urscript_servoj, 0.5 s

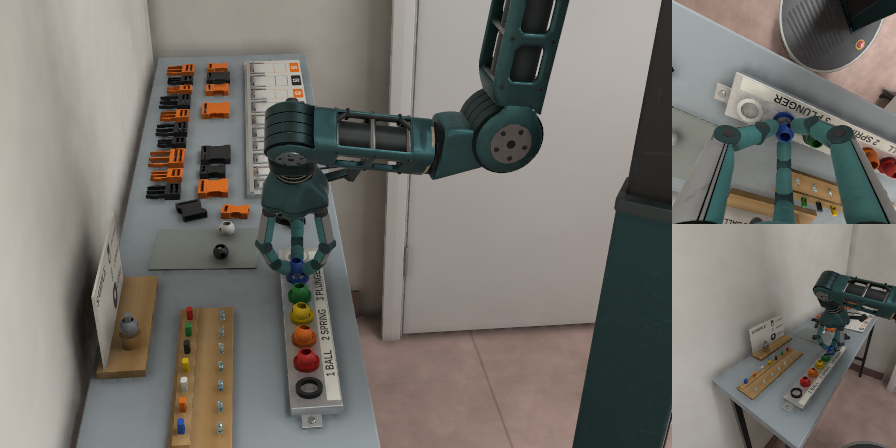R joints -36 -1 102 -41 -103 -90, 349 109 44, 0 0 -100, -46 89 0, 19, tips 0 -17 152, 16 9 152, -16 9 152. Torso joints 769. Base. Camera -186 1033 738, 39 -77 -51, -89 -46 0
servoj([-0.6308, -0.0206, 1.7734, -0.7158, -1.8046, -1.5728])
rq_move(222)
set_thumb([0.000, -0.017, 0.152])
set_index([0.016, 0.009, 0.152])
set_middle([-0.016, 0.009, 0.152])
set_torso([0.769])
set_base([0.000, 0.000, 0.0000])

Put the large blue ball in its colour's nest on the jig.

servoj([-0.6251, -0.0216, 1.7484, -0.7095, -1.7809, -1.5608])
rq_move(247)
set_thumb([0.000, -0.014, 0.151])
set_index([0.012, 0.007, 0.150])
set_middle([-0.012, 0.007, 0.150])
set_base([0.000, 0.000, 0.0001])
